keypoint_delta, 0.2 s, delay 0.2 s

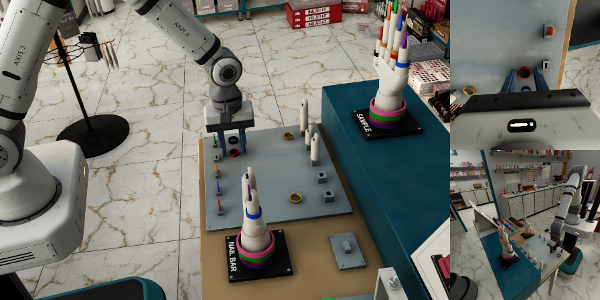R -53 634 838, 0 100 0, -100 0 -6, 36. Camera 649, -7 60 80, 99 12 0

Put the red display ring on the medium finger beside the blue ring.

R500500500486500499515500501
